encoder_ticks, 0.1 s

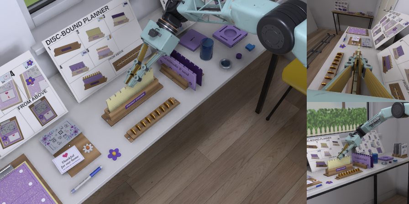R joints 4 84 34 -123 -77 65, 1117 195 133, 1 82 -57, 100 -2 -1, 7. Torso joints 242. Camera 374 698 1186, 46 -37 -80, -69 -72 -6
2098,3006,2437,651,1173,2787,7,242

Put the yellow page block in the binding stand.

2098,3005,2440,652,1174,2785,22,242
